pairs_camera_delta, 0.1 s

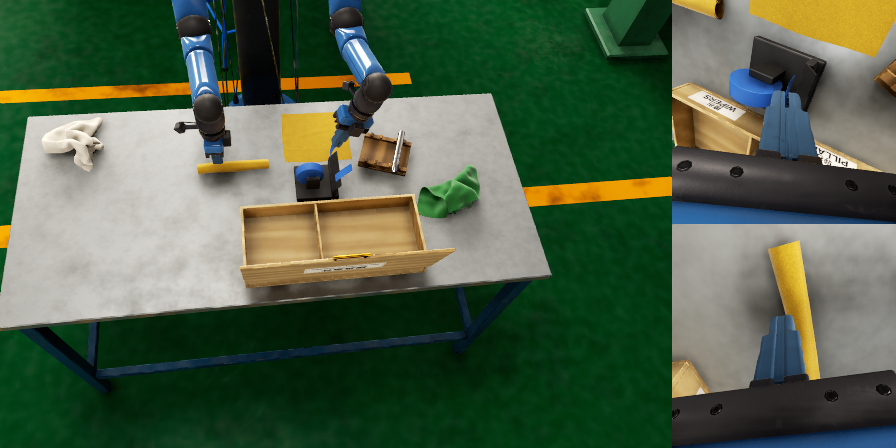R -342 -187 1649, -7 48 87, -11 -88 47, 0. L 3 -234 1608, -45 49 74, 87 7 48, 1. Base. Camera 2312, 8 -48 -88

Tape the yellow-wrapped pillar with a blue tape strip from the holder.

R: position x=+0 y=-1 z=+0 | L: position x=-9 y=-19 z=+9 rotation rx=-0.1 ry=-5.7 rz=-3.8 grip=-1 | base forward=+0 left=+0 turn_left=+0.0
